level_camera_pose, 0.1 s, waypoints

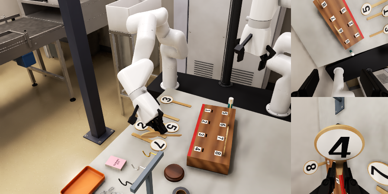R 17 662 740, 49 63 -60, -53 76 37, 17. L 391 470 892, -2 100 0, -58 -1 81, 89. Camera 1628, -4 56 82, 100 6 0
R504665435549563440447576537017 L598617473498600500442499581089

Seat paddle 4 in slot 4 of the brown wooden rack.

R510663434555558439437576515000 L598618473
